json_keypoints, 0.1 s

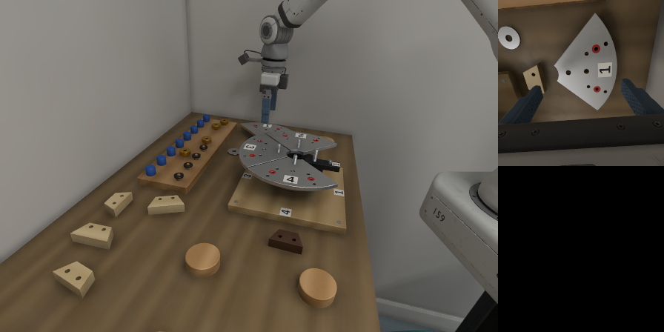R 427 -481 89, 0 1 -100, -32 -95 -1, 110. Base. Camera 575 338 388, -10 -86 -51, -99 9 6
{"arm": {"points": [427.0, -482.6, 208.6, 447.5, -419.8, 89.2, 406.1, -543.0, 88.0]}, "base": [0.0, 0.0, 0.000]}

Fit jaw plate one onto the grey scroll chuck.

{"arm": {"points": [429.9, -492.3, 189.3, 450.8, -430.5, 69.5, 409.4, -553.7, 69.2]}, "base": [0.2, 0.0, 0.000]}
